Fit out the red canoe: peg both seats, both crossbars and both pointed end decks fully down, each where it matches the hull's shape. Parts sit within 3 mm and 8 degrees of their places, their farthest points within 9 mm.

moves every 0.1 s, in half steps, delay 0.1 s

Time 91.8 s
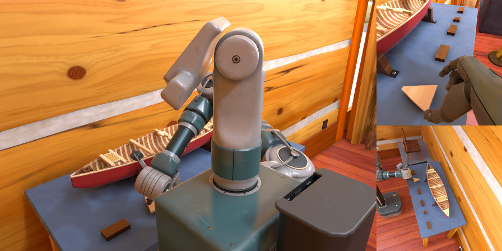C524 R474646442462583541574501567049t515503624i515590625m506544574r490540566l479539560e519565455

hold
R497500500
R485508513
R472520529
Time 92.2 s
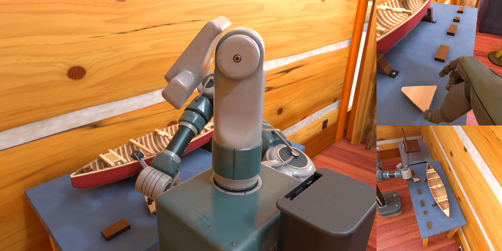C524 R474646442462583541574501567049t515503624i515590625m506544574r490540566l479539560e519566455

R470532533502502499500
R474536526
R485534513
R494528502500500500500t500503500i500498500
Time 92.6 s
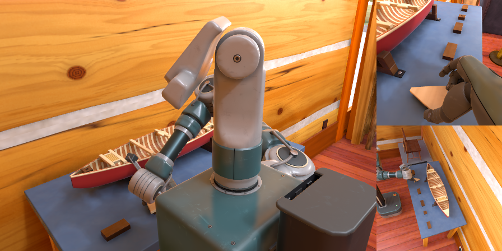C524 R468653449463583542575500566049t515503624i515590625m506544574r490540566l479539560e516570455

R500526497t500505500i500495500
R500522497t500505500
R500514497t500505500i500495500
Rt500505500i500495500
